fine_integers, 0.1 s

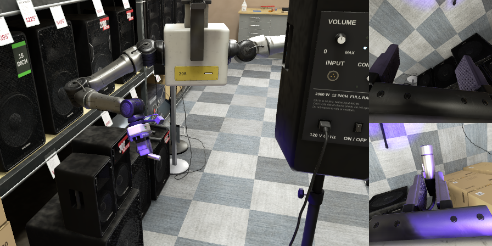R 540 -214 1152, 44 29 -85, 88 -32 35, 18. L 278 423 1149, 6 -3 -100, 39 -92 5, 94. Base. Camera 1701 -95 1806, -91 2 -42, 3 100 0
54010,-21424,115154,23681,18134,8495,1765,27848,42349,114908,30397,6175,895,9400,0,0,0

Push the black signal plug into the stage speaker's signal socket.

54080,-21442,115220,23611,18177,8528,0,27873,42352,114915,30418,6175,875,9400,5873,-1715,1232
